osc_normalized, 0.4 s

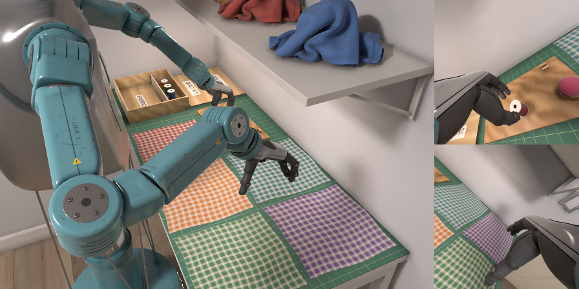R 383 -403 1030, 0 0 -100, 100 0 0, 96, tips 15 -12 123, 21 106 124, 4 106 125. L 532 158 874, 0 0 -100, -96 -30 0, 44, tips 15 -18 125, 21 -76 125, 4 -76 126. Base. Camera 53 -920 1587, 31 74 -59, 91 -41 -4

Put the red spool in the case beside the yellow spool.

[0.000, 0.000, 0.000, 0.000, 0.000, 0.000, -1.00, 0.000, 0.000, 0.000, 0.000, 0.000, 0.000, 0.000, 0.000, 0.000, -0.003, -0.008, -0.142, 0.004, 0.005, -0.001, 0.09, 0.000, 0.000, 0.000, 0.000, 0.000, 0.000, 0.000, 0.000, 0.000, 0.000, 0.000, 0.000]
